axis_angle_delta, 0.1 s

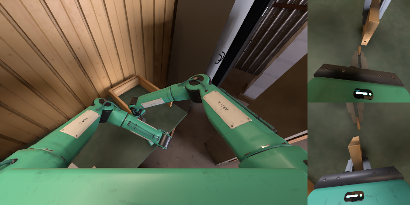R 535 113 868, 0 -1 -100, -70 72 -1, 22. L 447 48 835, 50 51 -70, 71 -70 -1, 6. Base. Head 0 50. Camera 133 1 1573, 64 0 -77, 0 -100 0

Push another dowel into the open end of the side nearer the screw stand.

right position: 0.0 0.0 0.0; rotation: 0.96 0.26 0.06 0.5; gripper: 0.0
left position: 1.6 -0.2 -0.4; rotation: -0.15 0.17 -0.97 0.6; gripper: 0.0
base: 0.0 0.0 0.0
